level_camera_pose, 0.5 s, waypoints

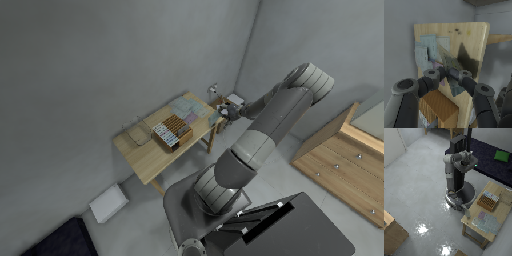R 216 793 694, -47 69 56, 47 73 -50, 1, tips 0 -15 177, 30 119 162, 0 10 180, -30 115 165. Base. Head -28 55. Camera 932, 0 82 57, 100 0 0
R554698424453569556547573450001t500500500i500500500m500500500r500500500 B500500500 E500500

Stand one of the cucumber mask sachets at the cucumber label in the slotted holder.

R545683425478586546565548441000t500504498i500502499m500491497r500505495
